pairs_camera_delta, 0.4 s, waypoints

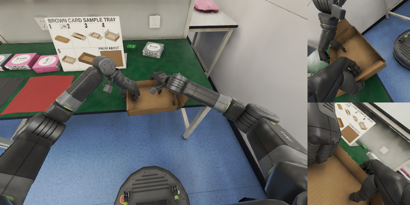R 12 -99 680, -15 33 93, -41 -88 24, 75, tips 13 1 125, 21 92 125, 4 92 125, -13 87 122, -28 89 109. L -132 -21 625, -19 59 79, -97 1 -24, 22, tips 15 -29 123, 21 -65 124, 4 -67 124, -12 -65 121, -28 -66 109. Base. Head -6 46. Camera 530, 2 -58 -82

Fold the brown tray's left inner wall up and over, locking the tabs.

R: position x=+1 y=+6 z=+8 rotation rx=+0.5 ry=+0.0 rz=+0.2 grip=+2 thumb thumb_x=+1 thumb_y=-2 thumb_z=+0 index index_x=+0 index_y=+0 index_z=+1 middle middle_x=+0 middle_y=+0 middle_z=+0 ring ring_x=+0 ring_y=+0 ring_z=+0 little little_x=+0 little_y=+1 little_z=+0 | L: position x=-3 y=+6 z=+6 rotation rx=-0.1 ry=-1.0 rz=+0.6 grip=-17 thumb thumb_x=+1 thumb_y=-15 thumb_z=-4 index index_x=+0 index_y=+6 index_z=-1 middle middle_x=+0 middle_y=+3 middle_z=+0 ring ring_x=+0 ring_y=+0 ring_z=+0 little little_x=+0 little_y=+0 little_z=+0 | base forward=+0 left=+0 turn_left=+0.0 | head pan=-0.1 tilt=+0.0
